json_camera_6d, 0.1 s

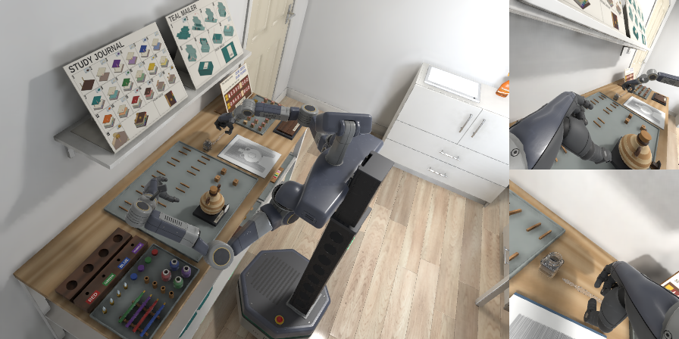R -168 -201 1948, -16 70 69, -86 -44 25, 12, tips 17 28 107, 17 66 108, 6 43 74, -10 40 66, -21 39 59. L -321 77 1382, 48 14 86, 53 74 -41, 59, tips 15 3 124, 15 -97 126, 6 -44 74, -10 -41 66, -21 -40 59. Base. Camera 1321, 15 -69 -70
{"right": {"position": [-0.168, -0.201, 1.948], "rotation": [-0.486, 0.557, -0.674, -0.859, -0.444, 0.254], "gripper": 0.012, "thumb": [0.017, 0.028, 0.107], "index": [0.017, 0.066, 0.108], "middle": [0.006, 0.043, 0.074], "ring": [-0.010, 0.040, 0.066], "little": [-0.021, 0.039, 0.059]}, "left": {"position": [-0.321, 0.077, 1.382], "rotation": [0.697, -0.657, -0.287, 0.528, 0.741, -0.415], "gripper": 0.059, "thumb": [0.015, 0.003, 0.124], "index": [0.015, -0.097, 0.126], "middle": [0.006, -0.044, 0.074], "ring": [-0.010, -0.041, 0.066], "little": [-0.021, -0.040, 0.059]}, "base": [0.000, 0.000, 0.000]}

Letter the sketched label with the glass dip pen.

{"right": {"position": [-0.175, -0.211, 1.979], "rotation": [-0.486, 0.567, -0.665, -0.861, -0.441, 0.253], "gripper": 0.012, "thumb": [0.017, 0.028, 0.107], "index": [0.017, 0.066, 0.108], "middle": [0.006, 0.043, 0.074], "ring": [-0.010, 0.040, 0.066], "little": [-0.021, 0.039, 0.060]}, "left": {"position": [-0.321, 0.077, 1.382], "rotation": [0.697, -0.657, -0.287, 0.528, 0.741, -0.415], "gripper": 0.059, "thumb": [0.015, 0.004, 0.125], "index": [0.015, -0.097, 0.126], "middle": [0.006, -0.044, 0.074], "ring": [-0.010, -0.040, 0.065], "little": [-0.021, -0.040, 0.059]}, "base": [0.000, 0.000, 0.000]}
